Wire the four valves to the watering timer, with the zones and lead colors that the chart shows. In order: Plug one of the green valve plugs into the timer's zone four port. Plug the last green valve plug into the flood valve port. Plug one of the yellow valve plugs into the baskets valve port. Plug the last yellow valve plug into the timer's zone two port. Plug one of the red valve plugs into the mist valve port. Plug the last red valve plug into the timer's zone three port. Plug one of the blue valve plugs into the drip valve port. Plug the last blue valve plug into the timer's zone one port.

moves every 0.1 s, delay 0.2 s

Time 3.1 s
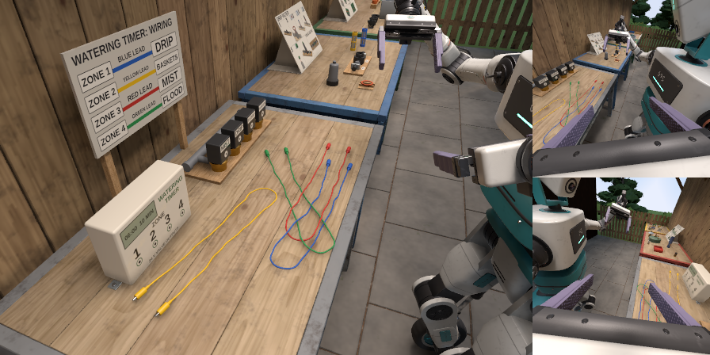C537 R590583484485543411401501516128e654606547 L587579378516548587597475496128e617601286

hold
B500500496
B500500485
B500500471
L500500501 B500500458
R501500501 B500500447
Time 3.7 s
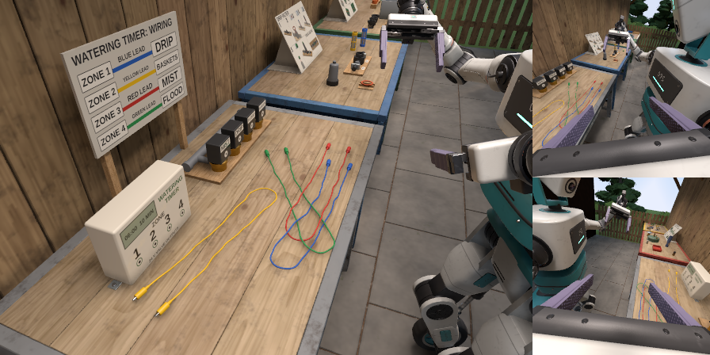C537 R593583487481544412402501521128e660606548 L585579381520548586596475492128e611601289

L500500501 B500500438
B500500432
B500500429
B500500430
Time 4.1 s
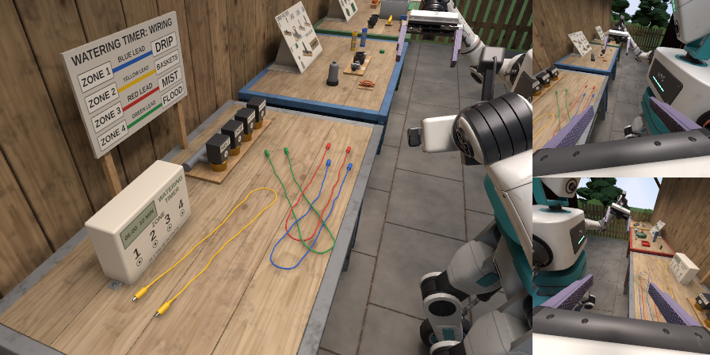C537 R609583500465543417408501539128e685607546 L581579397535548581593475474128e589601301

B500500434
R500500500 B500500440
B500500449
B500500461
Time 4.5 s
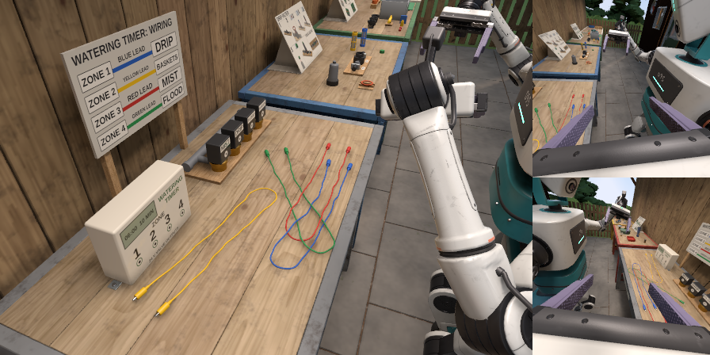C537 R628583510449543426418501557128e712607540 L580579415551548571586475455128e568601320

B500500475
R499500499 B500500489
L499500499 B507500500
B521500507
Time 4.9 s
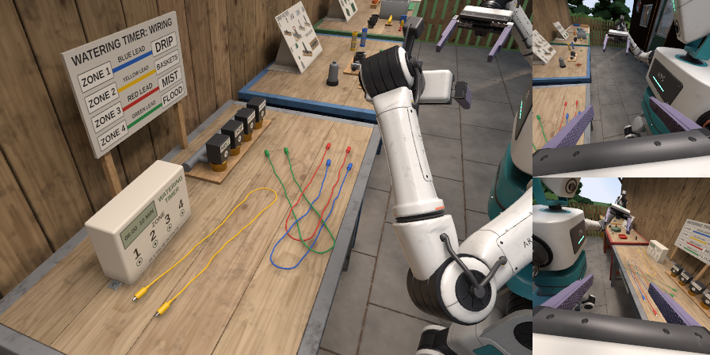C537 R636583513443543430423501564128e723606535 L580579423557548567582475448128e560601328

B536500512
B547501516
B551501517
B548501516
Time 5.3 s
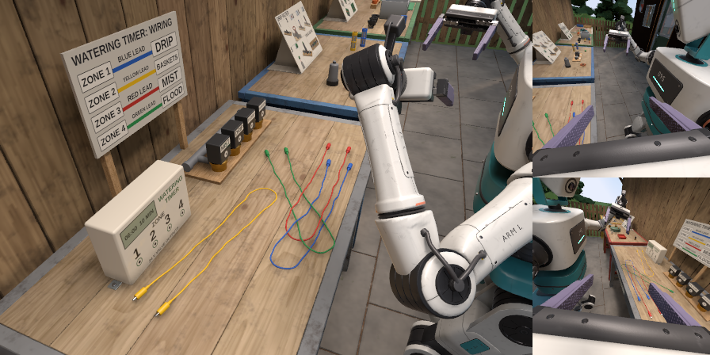C537 R620583519445543429421501561128e706606544 L568579427554548569584475451128e551601332

B539500513
B526500508
hold
R502499499
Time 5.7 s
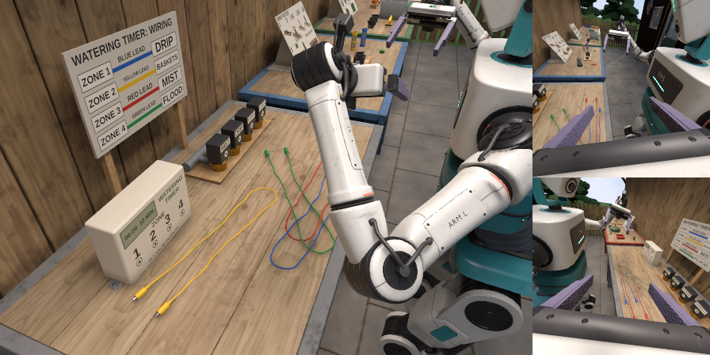C537 R600584526449544426418501558128e686606555 L551579432552548571585475455128e539601336

hold
hold
hold
hold
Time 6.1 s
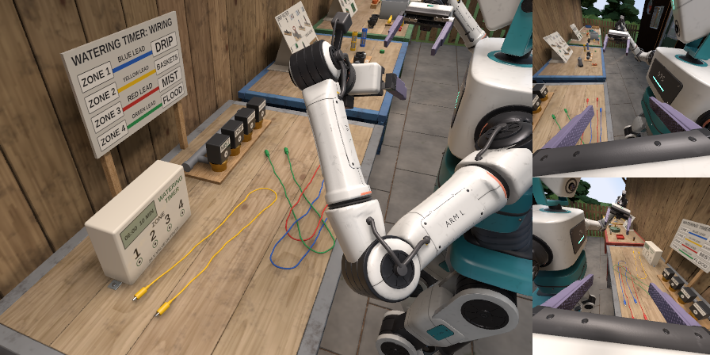C537 R601583525448543426418501558128e686606554 L552579431552548571585475454128e539601336

hold
hold
R498501500500500500460 L499501501500500500460
R492504501499502501460 L497505505500499501460
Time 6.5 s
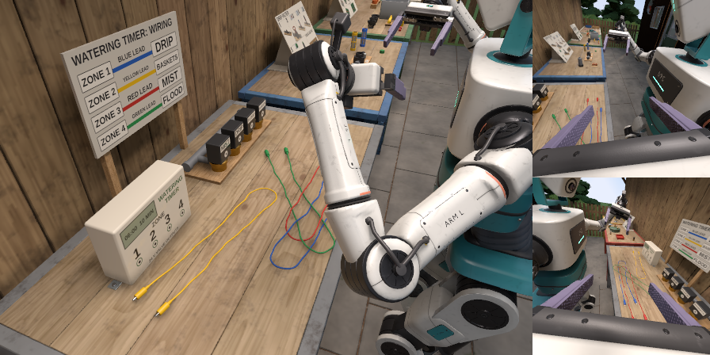C537 R601583525448543426418501558128e686606554 L552579431552548571585475454128e539601336

R484509502498504501460 L493511511500497501460
R472517503496506502460 L488520520500495502500
R461522503495508503460 L483528527499494503460
R454526505495511504460 L480532531499492504460
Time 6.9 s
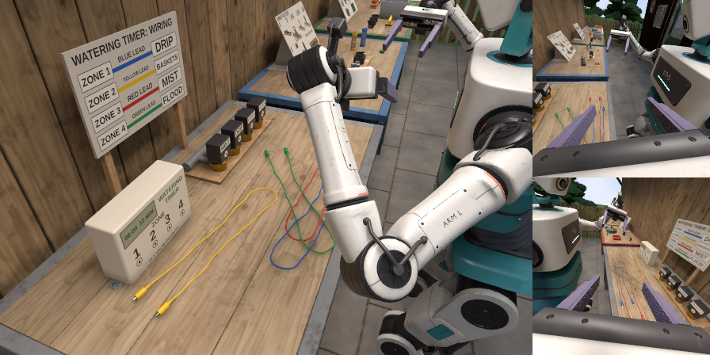C537 R593587526444540428422501562080e686608554 L548584436548549573588476458096e539603337

R451528506495513504475 L478534533499491504460
R451529506496514503500e499506498 L478535533499491504463
R450529507497516502500 L478535533499491504500
R450529508498518502500 L478535533499491504500
